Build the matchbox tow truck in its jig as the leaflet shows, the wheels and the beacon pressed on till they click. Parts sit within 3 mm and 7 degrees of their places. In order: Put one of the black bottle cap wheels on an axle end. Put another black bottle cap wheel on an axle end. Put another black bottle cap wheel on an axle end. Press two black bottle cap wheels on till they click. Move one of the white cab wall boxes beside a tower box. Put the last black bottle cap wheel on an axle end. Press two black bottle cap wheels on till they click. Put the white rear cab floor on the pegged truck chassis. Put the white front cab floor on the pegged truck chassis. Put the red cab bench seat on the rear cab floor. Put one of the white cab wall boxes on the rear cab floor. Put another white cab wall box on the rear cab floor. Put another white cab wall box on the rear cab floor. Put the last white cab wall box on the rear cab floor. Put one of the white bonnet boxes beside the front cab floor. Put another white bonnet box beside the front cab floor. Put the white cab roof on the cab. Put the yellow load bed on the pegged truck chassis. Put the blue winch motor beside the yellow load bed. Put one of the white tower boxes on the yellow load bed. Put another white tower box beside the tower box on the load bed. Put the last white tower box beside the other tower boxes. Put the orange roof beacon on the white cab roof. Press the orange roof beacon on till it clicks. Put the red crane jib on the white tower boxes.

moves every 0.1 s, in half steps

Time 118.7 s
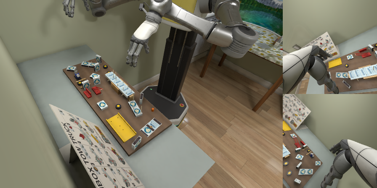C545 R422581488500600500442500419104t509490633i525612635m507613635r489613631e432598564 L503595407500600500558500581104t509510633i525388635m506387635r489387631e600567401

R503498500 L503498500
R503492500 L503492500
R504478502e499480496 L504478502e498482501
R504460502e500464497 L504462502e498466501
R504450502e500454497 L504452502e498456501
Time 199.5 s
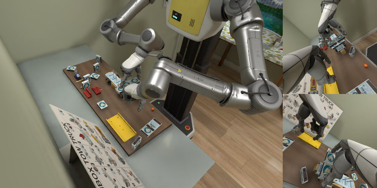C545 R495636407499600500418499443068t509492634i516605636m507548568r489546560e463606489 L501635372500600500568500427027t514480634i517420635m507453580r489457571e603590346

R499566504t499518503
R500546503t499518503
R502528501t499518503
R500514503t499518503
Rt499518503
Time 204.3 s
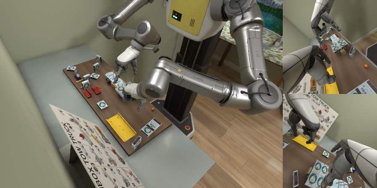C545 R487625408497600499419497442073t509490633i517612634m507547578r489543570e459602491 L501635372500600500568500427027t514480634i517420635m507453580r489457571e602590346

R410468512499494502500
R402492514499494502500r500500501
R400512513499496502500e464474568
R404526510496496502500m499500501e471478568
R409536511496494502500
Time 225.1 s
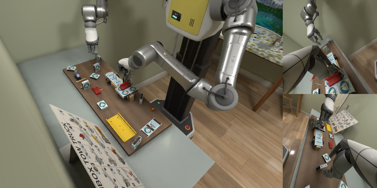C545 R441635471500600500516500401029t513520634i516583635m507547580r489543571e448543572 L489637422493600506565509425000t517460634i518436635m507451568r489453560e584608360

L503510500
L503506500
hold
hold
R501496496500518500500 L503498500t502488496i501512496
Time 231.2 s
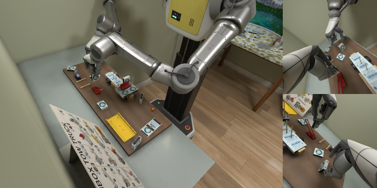C545 R439646468498600498438497422029t513520634i516583635m507547580r489543571e455575576 L451633423496600503567505426001t516462634i517439636m507452569r489454561e548597373

L595468484t502483494m500499498r500499499
L596476482500504497500t502483494
L596484482500504497500t502483494
L592492482501504498500t502483494
L579504485502504497500t502483494
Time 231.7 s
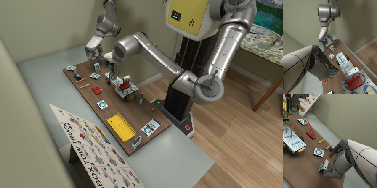C545 R439646468498600498438497422029t513520634i516583635m507547580r489543571e455575576 L475629418495600503564505424001t516462634i517439636m507451568r489454560e567600361

L564512489t502483494
L539520493t502483494
L517524497t502483494
L506516499t502483494
Lt502483494
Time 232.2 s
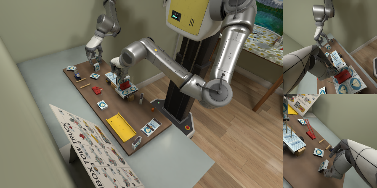C545 R439646468498600498437497422029t513520634i516583635m507547580r489543571e455575576 L482634417497600504564505423001t516462634i517439636m507451568r489454560e575602359

Lt502483494
Lt502483494
R504500501 L504498501t502483494
R504514501 L507500500500500503500t502483494
R503528500 L511502498t502483494
R504530498498500499500e501516491 L511502498500500503500t502483494
R503522500e500510493 L506504499t502483494
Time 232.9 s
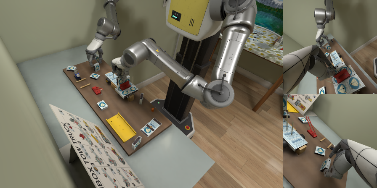C545 R439651468499600498437498422029t513520634i516583635m507547580r489543571e456578575 L483634417496600504564506423001t516462634i517439636m507451568r489454560e577603359

R503510500e501508496 L503506500t502483494
L503506500t502483494
L503504500t502483494
L503506500t502483494
L503510500t502483494
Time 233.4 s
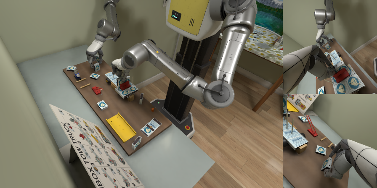C545 R439653468499600497437497422029t513520634i516583635m507547580r489543571e456579575 L483636417496600504563506423001t516462634i517439636m507451568r489454560e578604359

L504514501t502483494
L504514501t502483494
L503510500t502483494
Lt502483494
L502500501t502483494
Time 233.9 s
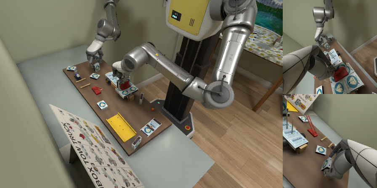C545 R439652468499600497437497422029t513520634i516583635m507547580r489543571e456579575 L483639417496600504564506423001t516462634i517439636m507451568r489454560e578605360

Lt502483494
Lt502483494
Rt500501500 Lt502485495i503516494
R502500501t501505500i500496500 Lt500493498i501507498
R499500502502500501500 Lt500501500i500499500
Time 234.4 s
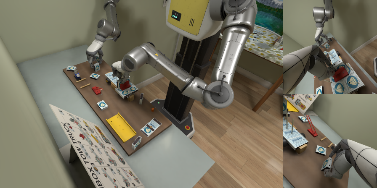C545 R439653468499600497437497422027t514521634i516582635m507547580r489543571e456579575 L483639417496600504564506423001t516463634i517438636m507451568r489454560e578605360

Rt501505500i500496500
R503498500t501504500i500496500 L503496500
Rt501504500i500496500 Lt500501500i500499500
Rt501504500i500496500 Lt500501500i500498500
Rt500503499 Lt499505500i499494500m500500502r500501502
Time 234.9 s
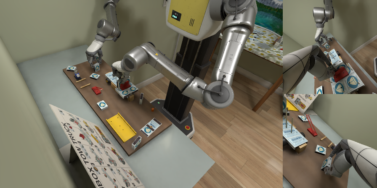C545 R439653468499600498437498422020t515526634i516577635m507547580r489543571e456579575 L483639417496600504564506423005t516465634i517436636m507451567r489454560e578605360

Rt500509498i501490498m500500497r500500498 Lr500501505
Rt501515496i502484496r500500497 L503488500t499503500m500501507r500501506
Rt501516496i502484496m500500496r500500497 L503472500t500499500i500499500m500501504r500501506
Rt501517496i502484496m500500497r500500497 L506452487500498500500m499501507r500501505
Rt501517496m500500497r500500497 L511436471500496500500t500499500m499500506r500501505
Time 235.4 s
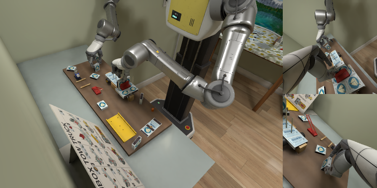C545 R439653468499600498437498422017t515528634i517576635m507547575r489543568e456579575 L483633416495600504564506423010t516468634i517430636m507453574r489456568e578602358

R504486498500498500500t501517496i502484496m500500497r500500497 L520446441500494500500m500500506r500501503
R505468496t501516496m500500497r500501497 L525466413500492500500m500500502
R511448488499488502500t501516496m500500497r500501497 L530488396501492498500m500500502
R518432478499474502500t501516496m500500497r500501497 L529502393501492498500
R525424464500462500500t501516496m500500497 L529512393500492500500m500500501
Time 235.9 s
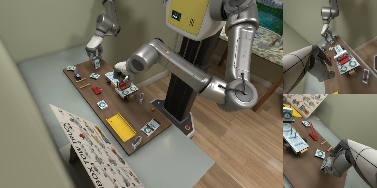C545 R441643466498600497446497416017t515528634i517576635m507547571r489545563e453572575 L489626394495600504569506428010t516468634i517430636m507453580r489457571e589594349

R535426451501456498500t501516496m500501497r500501498 L529516393500492500500
R544432438500452500500t501516496 L529520393498490499500e544490490
R550442430500452500500t501516496m500501499r500502499 L530526396500490497500
R552450424501452498500t501516496 L529530398498490499500
R554456421501452498500t501516496 L527532399498490499500
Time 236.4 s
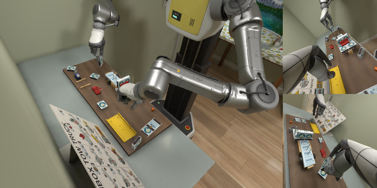C545 R452627449499600498485498401018t515528634i517576635m507548568r489547560e444561562 L496632365496600504575506434010t516468634i517430636m507453580r489457571e602591346

R557462420500450500500t501516496 L528536402498492499500
R557468420498450499500t501516496 L527538404500492500500
R557474420498452499500t501516496e471472396 L524542414498492499500
R558478418500452500500t501516496e476474385 L521544429498492499500
R558484418500454500500t501516496 L514540449498494499500
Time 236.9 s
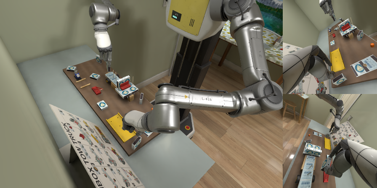C545 R467620427500600498530498405018t515528634i517576635m507548568r489547560e436555536 L502644341496600504580505440010t516468634i517430636m507453580r489457571e606591346

R557490420498456499500t501516496 L509536470
R549498432498460499500t501516496 L505522489497498500500
R541502443500466500500t501516496 L503506500
R528510464500478500500t501516496
R516518484500490500500t501516496
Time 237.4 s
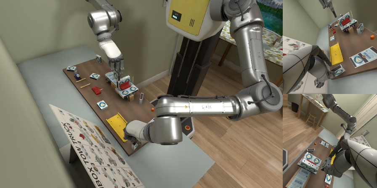C545 R478620409501600499560498420018t515528634i517576635m507548568r489547560e435554512 L503649336496600503581505441010t516468634i517430636m507453580r489457571e606592347

R506518499t501516496
Rt501516496
Rt501516496 L500498503
R500498503t501516496
Rt501516496
Rt501516496
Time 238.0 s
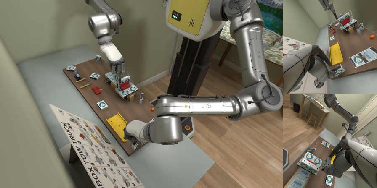C545 R479623409501600498561498421018t515528634i517576635m507548568r489547560e436556511 L503649336496600503581505441010t516468634i517430636m507453580r489457571e606592347

Rt501516496
R498498506t501516496 L498498506
Rt501516496
Rt501516496
Rt501516496
Rt501516496
Rt501516496
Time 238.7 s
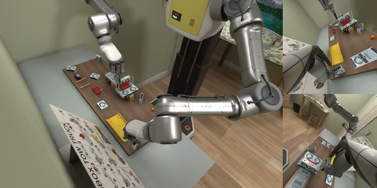C545 R478623409501600498561498421018t515528634i517576635m507548568r489547560e436555511 L503649337496600503581505441010t516468634i517430636m507453580r489457571e606592347

Rt501516496 Lt499506501i499492501
Rt501516496 Lt497520502i499477502
Rt501516496 Lt495531501i499465500
Rt501516496 Lt495532499i501470498
Rt501516496 Lt497524496i501480496
